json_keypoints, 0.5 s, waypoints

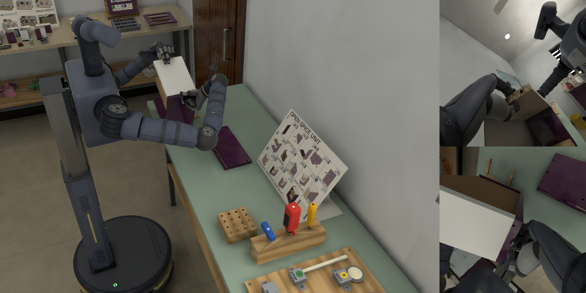R 390 30 1123, -91 39 -16, 28 27 -92, 12, tips 18 28 106, 17 65 108, 6 44 72, -10 41 63, -22 40 57. L 395 230 1209, -3 -93 -37, 2 37 -93, 9, tips 14 -33 124, 23 -57 125, 6 -57 125, -10 -43 56, -22 -42 51. Base. Camera -46 -1446 2086, 31 72 -63, 92 -39 1
{"right": {"points": [499.4, -16.4, 1142.5, 386.1, 25.8, 1137.5, 394.9, 34.3, 1108.3], "thumb": [17.7, 27.9, 106.2], "index": [17.5, 65.3, 107.6], "middle": [6.3, 43.7, 72.2], "ring": [-9.9, 41.0, 62.9], "little": [-22.1, 39.9, 57.0]}, "left": {"points": [399.1, 340.7, 1254.2, 395.3, 235.0, 1195.8, 394.7, 224.1, 1222.8], "thumb": [14.5, -33.0, 123.9], "index": [22.9, -57.1, 125.1], "middle": [6.3, -57.0, 124.9], "ring": [-10.5, -43.0, 55.7], "little": [-22.0, -41.8, 50.7]}, "base": [0.0, 0.0, 0.000]}

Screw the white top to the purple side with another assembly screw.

{"right": {"points": [535.4, -36.2, 1147.4, 422.0, 6.0, 1142.4, 431.0, 14.6, 1113.0], "thumb": [17.3, 27.5, 106.2], "index": [17.0, 64.9, 107.5], "middle": [6.3, 43.5, 73.7], "ring": [-9.8, 40.4, 66.3], "little": [-21.4, 38.7, 59.8]}, "left": {"points": [398.8, 340.0, 1254.7, 394.8, 232.6, 1200.4, 394.3, 225.1, 1218.9], "thumb": [19.9, -78.8, 96.8], "index": [17.9, -30.1, 110.1], "middle": [4.3, -34.4, 111.4], "ring": [-10.7, -43.3, 55.6], "little": [-21.5, -41.8, 50.6]}}
